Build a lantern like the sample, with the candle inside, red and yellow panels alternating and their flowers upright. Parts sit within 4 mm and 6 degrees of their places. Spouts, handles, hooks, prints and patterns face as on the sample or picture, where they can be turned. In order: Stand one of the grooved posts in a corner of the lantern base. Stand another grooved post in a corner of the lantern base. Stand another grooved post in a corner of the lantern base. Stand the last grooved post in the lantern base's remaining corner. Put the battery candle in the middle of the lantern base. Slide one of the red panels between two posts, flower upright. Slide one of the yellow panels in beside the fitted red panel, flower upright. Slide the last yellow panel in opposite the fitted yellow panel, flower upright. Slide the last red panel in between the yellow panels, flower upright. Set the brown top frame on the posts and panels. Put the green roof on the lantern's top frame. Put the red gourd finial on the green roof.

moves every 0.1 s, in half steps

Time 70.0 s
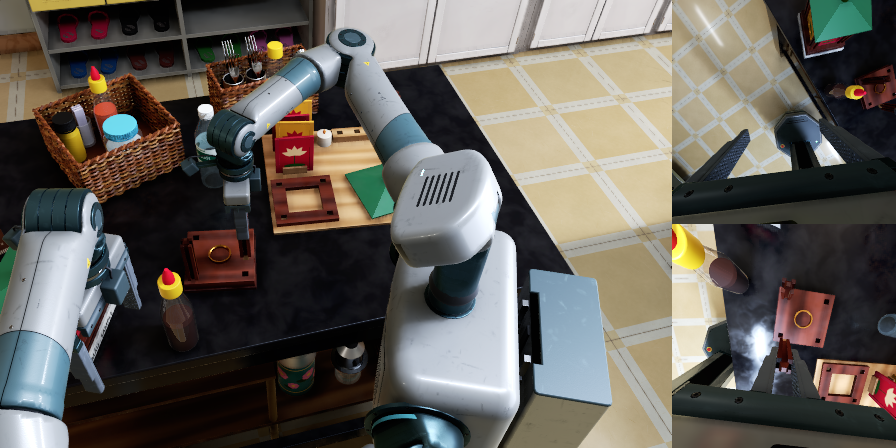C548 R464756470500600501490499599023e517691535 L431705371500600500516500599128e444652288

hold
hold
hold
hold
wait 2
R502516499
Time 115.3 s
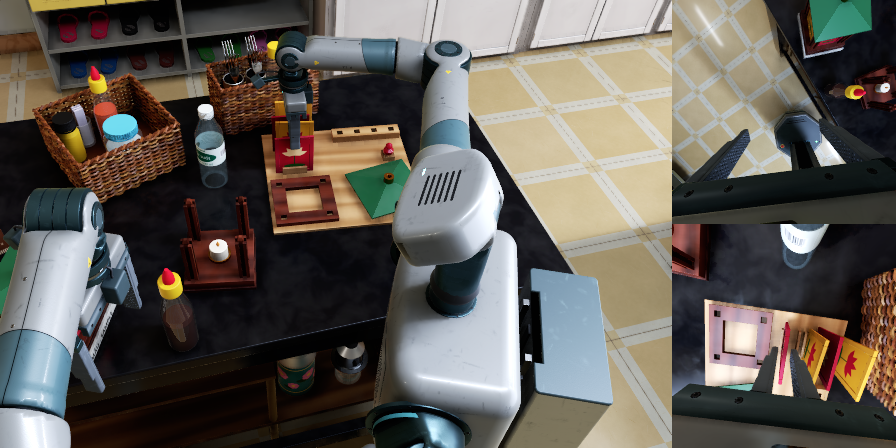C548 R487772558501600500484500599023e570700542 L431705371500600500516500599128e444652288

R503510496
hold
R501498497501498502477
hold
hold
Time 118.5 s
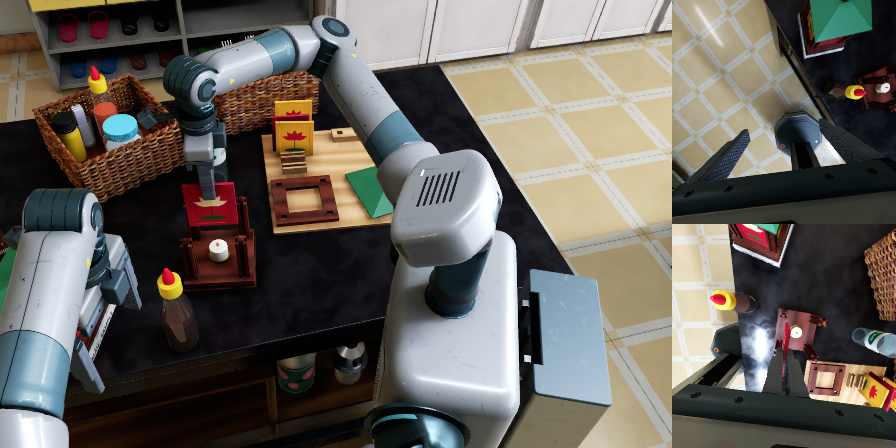C548 R449729468501600501489499599005e505681529 L431705371500600500516500599128e444651288

R497522484
hold
hold
hold
hold
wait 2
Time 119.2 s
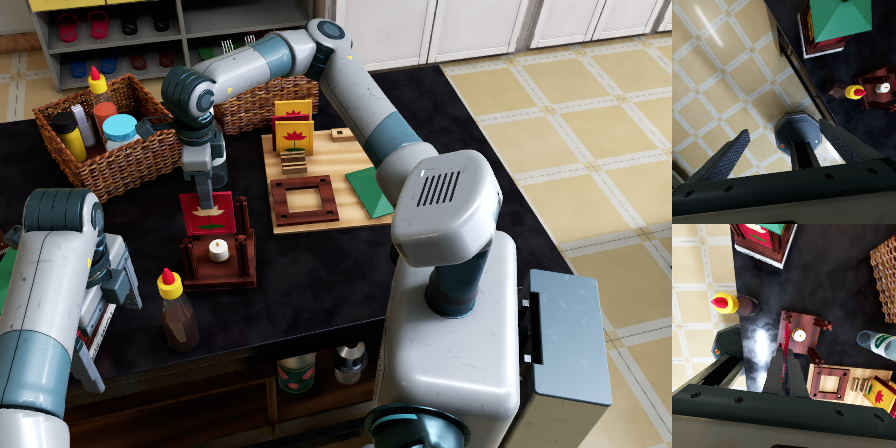C548 R449732467500600500489500599005e504682528 L431705371500600500516500599128e445651288

hold
hold
R504498498
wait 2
R504510498
R504522498
R502530499
R502528499
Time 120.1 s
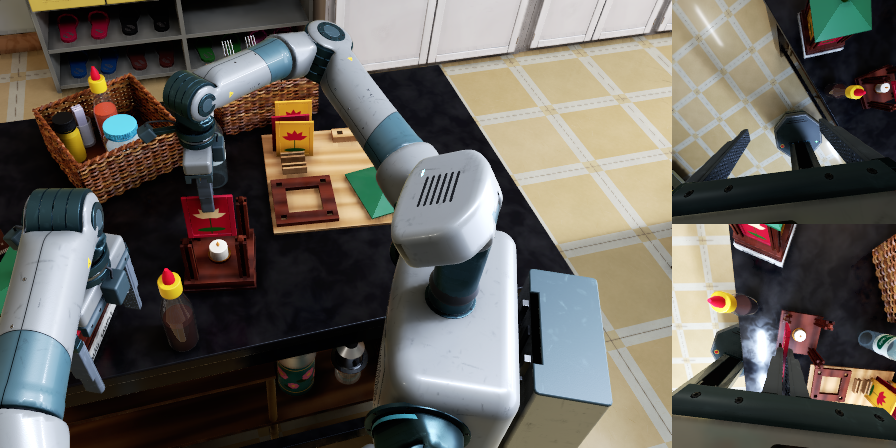C548 R449735467500600500489500599005e504684529 L431705371500600500516500599128e445651288

R501526497
R503522496
R503514496
hold
hold
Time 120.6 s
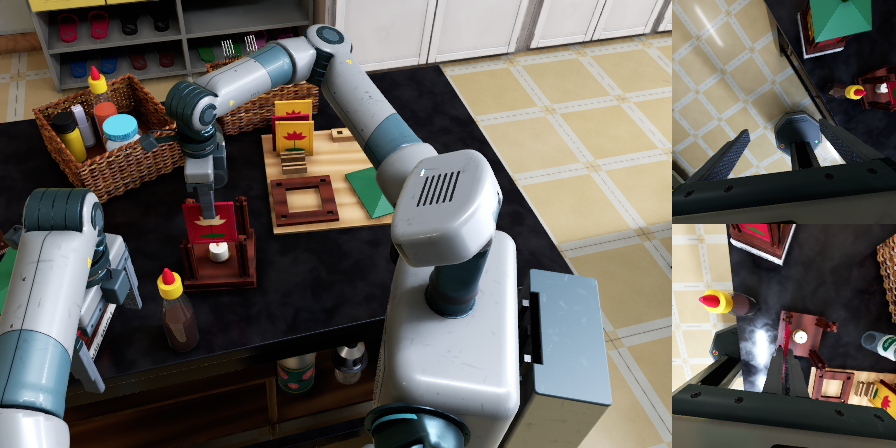C548 R449739467500600500489500599005e505686529 L431705371500600500516500599128e445651288

hold
R502514499
R502534499
R504560498
R504578498500502500500
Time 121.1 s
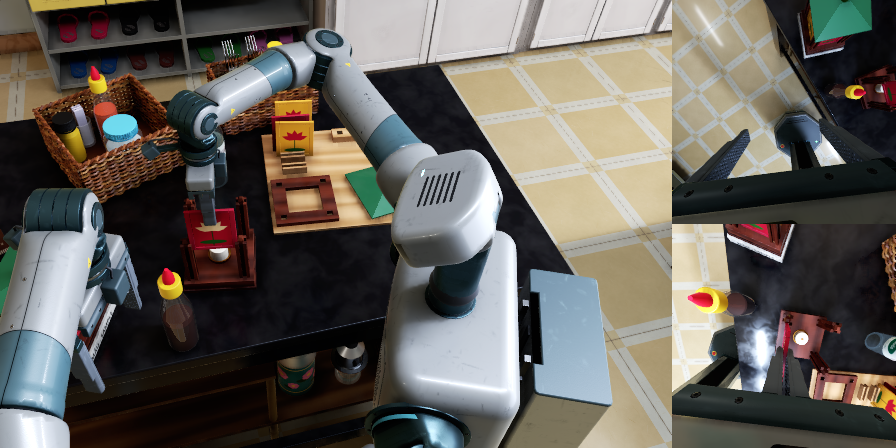C548 R449746467500600500489500599005e505688530 L431705371500600500516500599128e445651288

R504590498e500540504
R502594499e499538503
R504584498
R504572498
R503554496
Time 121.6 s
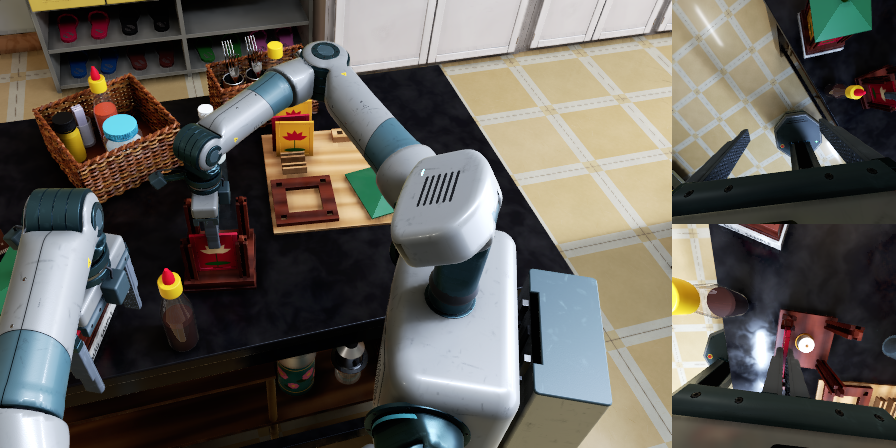C548 R449762467501600500490500599005e505696531 L431705371500600500516500599128e445651288

R501540497
R501524497
hold
hold
hold
R504500498500500500513
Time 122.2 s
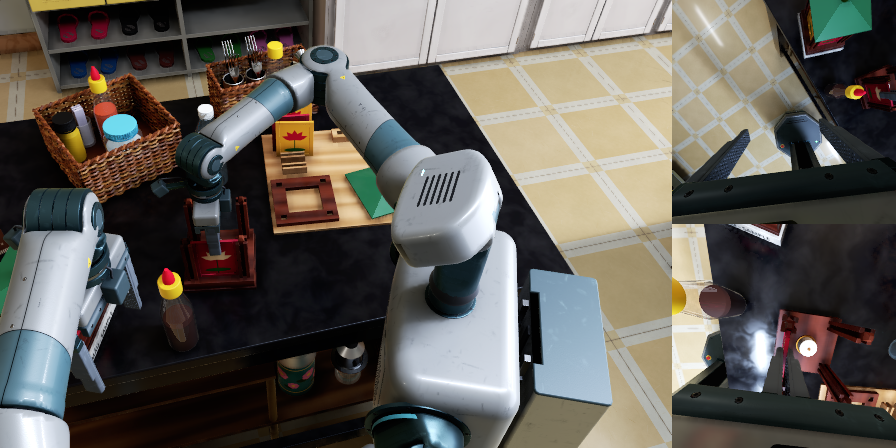C548 R449768467500600500490500599005e505699531 L431705371500600500516500599128e445651288

hold
hold
hold
hold
hold
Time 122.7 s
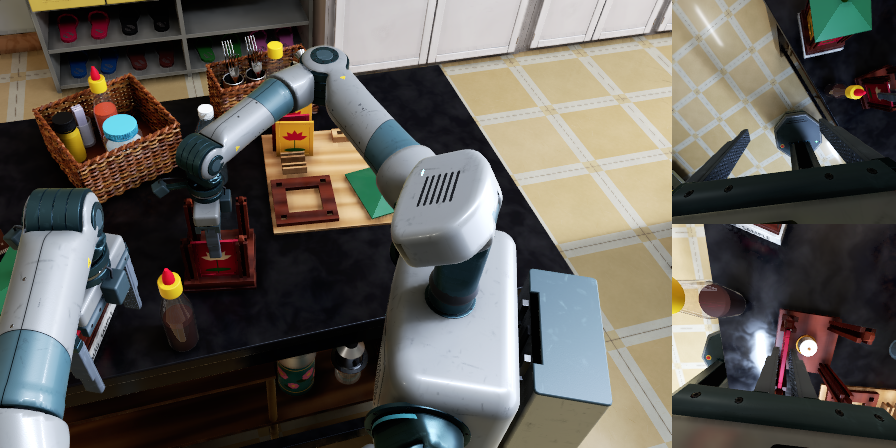C548 R449768467500600500490500599018e505699531 L431705371500600500516500599128e445651288

R501476497
R501454502500500500504
R506428517
R514416542
R526428576
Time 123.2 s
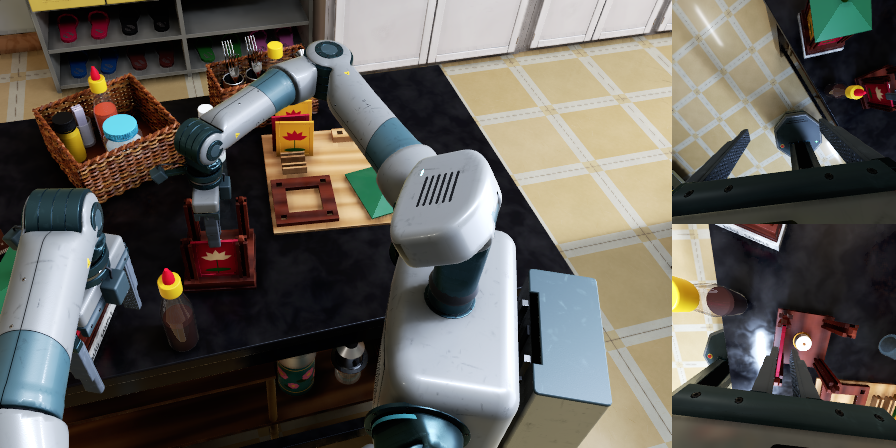C548 R449761469500600500490500599022e508695532 L431705371500600500516500599128e445651288

R534452608
R539478628e603502539
R541492636e605502534
R540498638502498499500
R541498636
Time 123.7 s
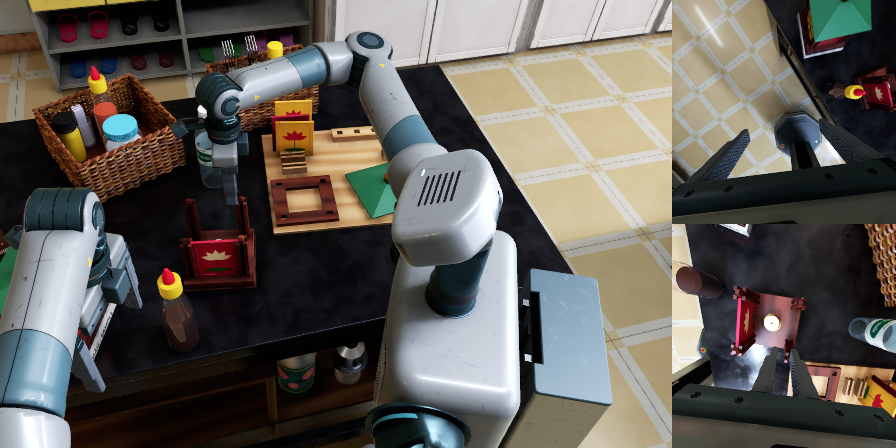C548 R456753492500600499490501599022e529695539 L432705371500600500516500599128e445652288

R541498636
R542498637
R542500637
R542498637501500502500
R542498637
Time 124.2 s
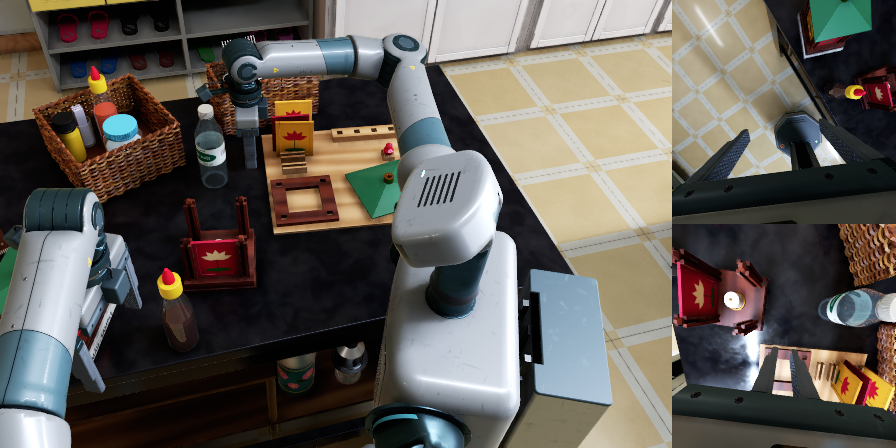C548 R464753521501600499489501599022e547698542 L431705371500600500516500599128e445652288

R542498637503498501500
R542498637
R541498636
R542498637
R541498636
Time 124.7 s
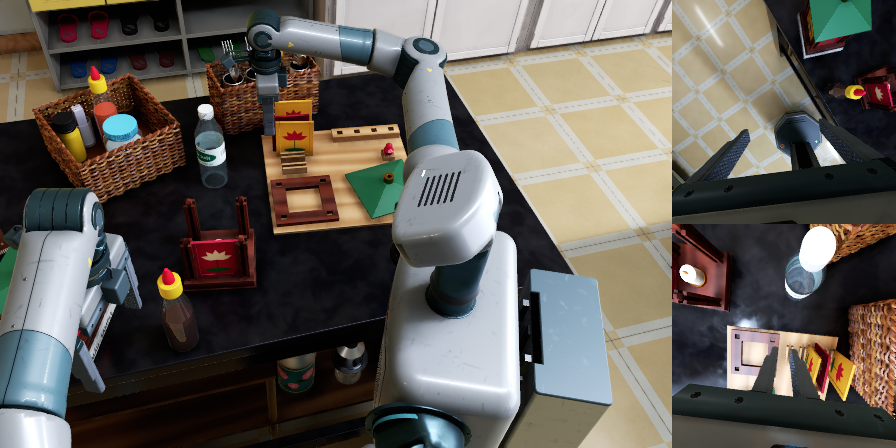C548 R473753553500600499488501599022e557699543 L431705371500600500516500599128e445652288

R542498637e504496498
R539498637e493494499
R538502635503498501500e482494500
R537508627e472494498
R533520611
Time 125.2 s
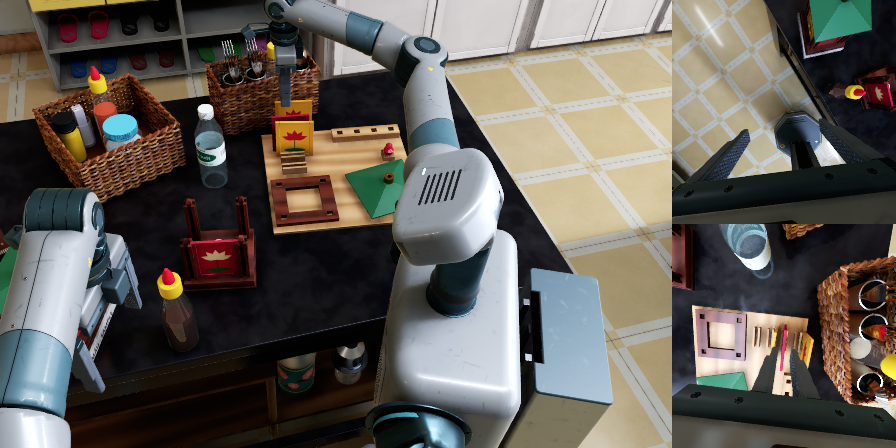C548 R481754582500600499487501599022e556698543 L431705371500600500516500599128e444651288

R527528589
R517532558
R508530531
R503520512
R504510503
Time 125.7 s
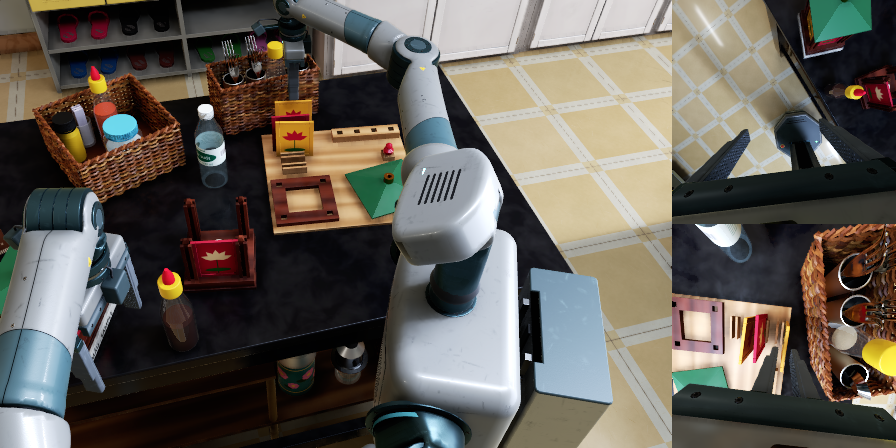C548 R485761594500600500487500599022e553699543 L431705371500600500516500599128e444651288

R502502499
hold
hold
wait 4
R500496496
hold
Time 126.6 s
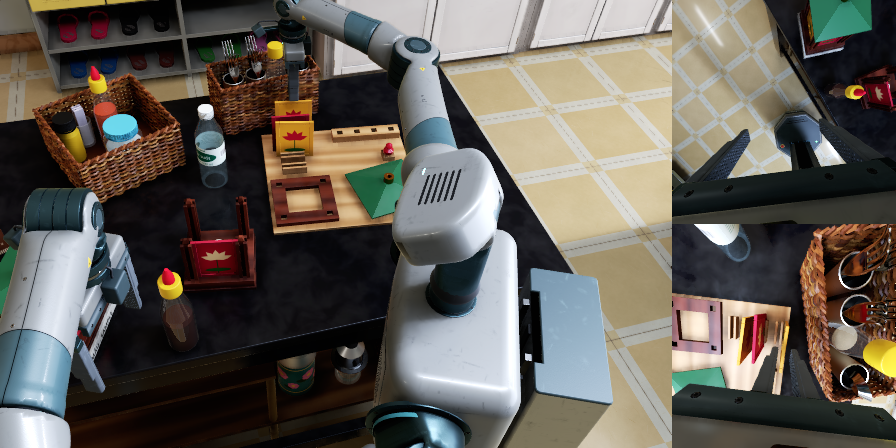C548 R484761595500600500487500599022e553699543 L431705371500600500516500599128e444651288

hold
R501510497
R503524496
R503542496
R503552496
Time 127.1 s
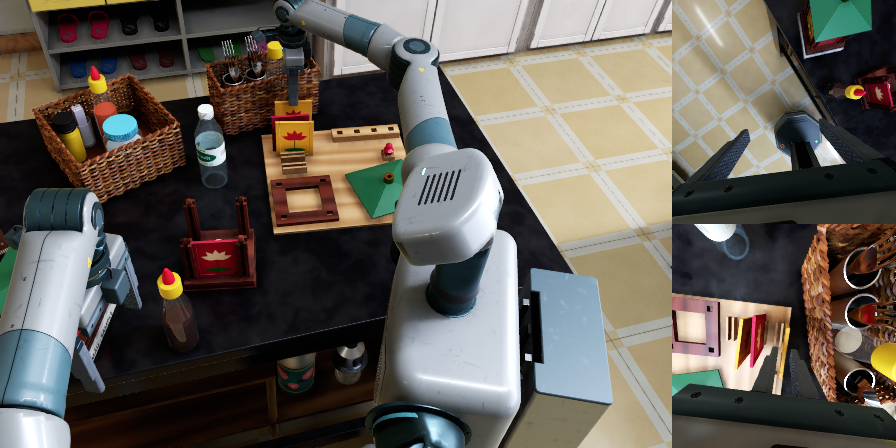C548 R484766594500600500487500599022e553700543 L431705371500600500516500599128e444651288

R504550498
R501540497
R503522496
R501510497
hold
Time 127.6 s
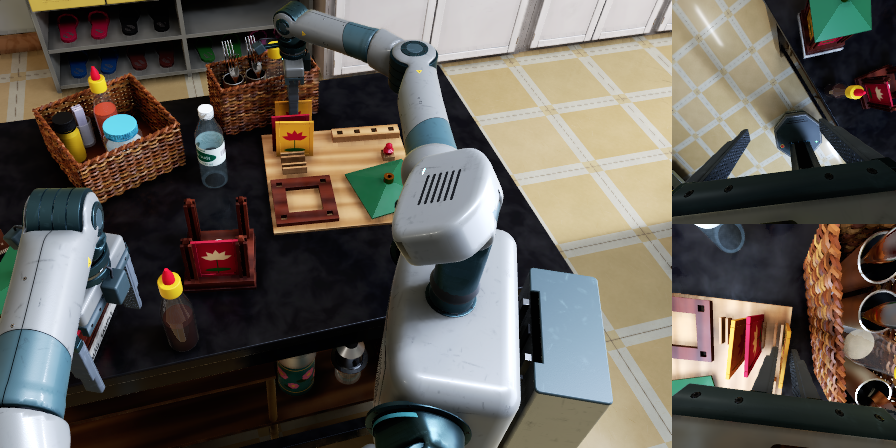C548 R484773594500600500487500599022e553701543 L431705371500600500516500599128e444651288

R502498499500500500478
hold
hold
R503496496
hold
hold
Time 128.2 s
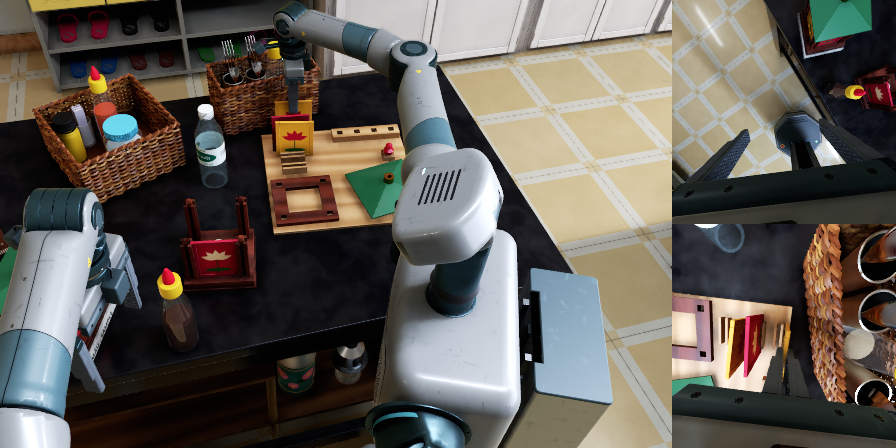C548 R484773595500600500487500599005e553701543 L431705371500600500516500599128e444651288

hold
R501478497
R501454497
R501420497
R502396495
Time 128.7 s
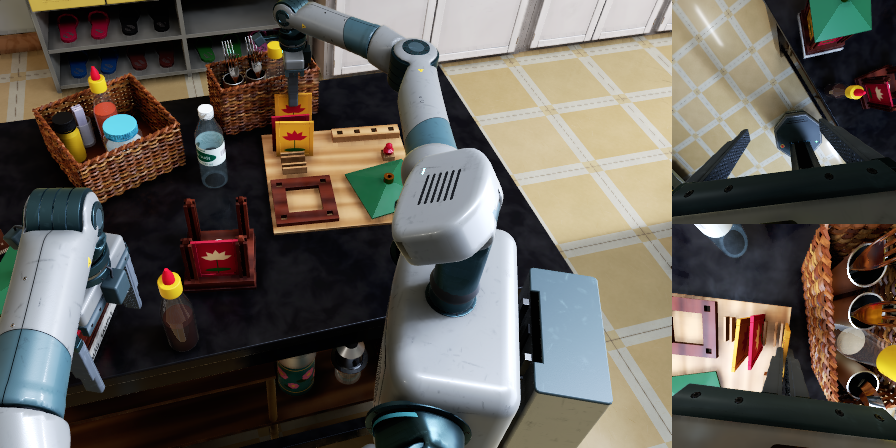C548 R484767595500600500487500599005e553700543 L431705371500600500516500599128e444651288

R499380489
R495378480500498500500
R487392464500488500500
R478412446499478498500
R470430424499466498500
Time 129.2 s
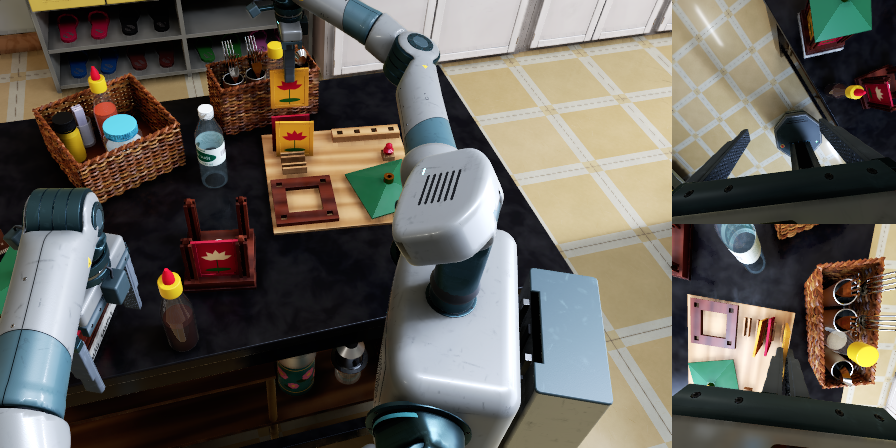C548 R482743589500600500480500598005e551696543 L431705371500600500516500599128e444651288

R461444405499458498500
R453454389500456500500
R451464379500456500500e486488498
R448472374498456501500
R447478372498456501500
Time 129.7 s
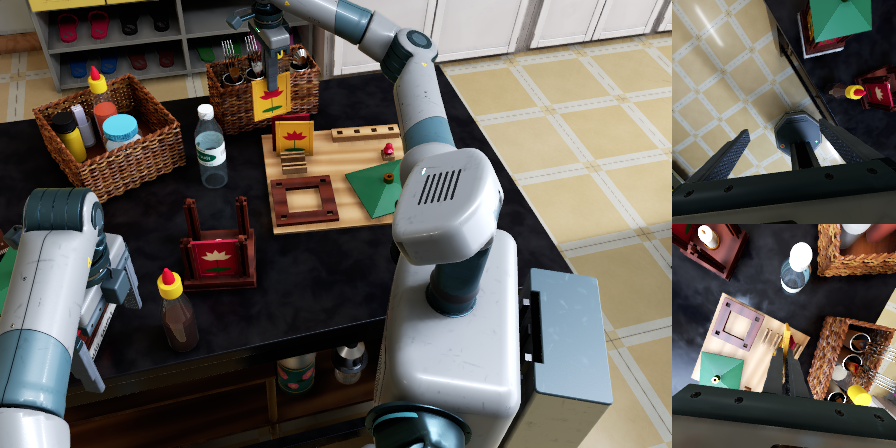C548 R471735566500600501450499587005e550694543 L431705371500600500516500599128e444651288

R447480372497454499500
R446482373497454499500
R445482371497452499500
R447482372498452501500
R446482370498452501500e442482490
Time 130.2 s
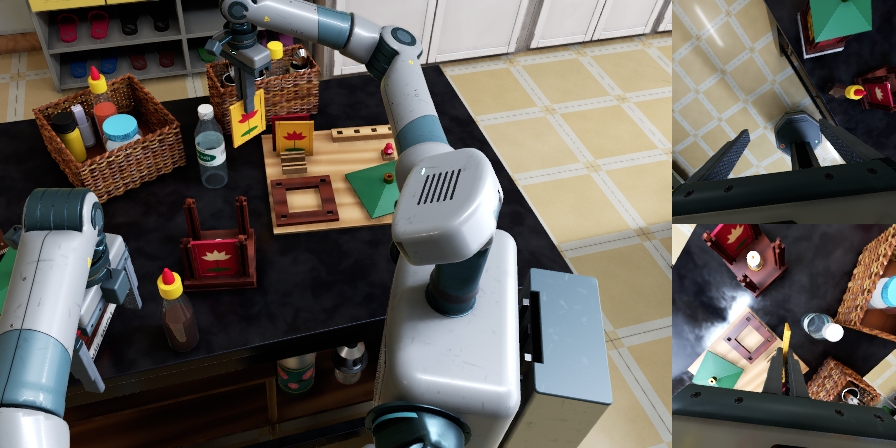C548 R460732540500600501424500565005e541693542 L431705371500600500516500599128e444651288

R447482372498452501500
R447480372498452501500
R447480372498452501500
R446480373500452500500
R447482372499454498500
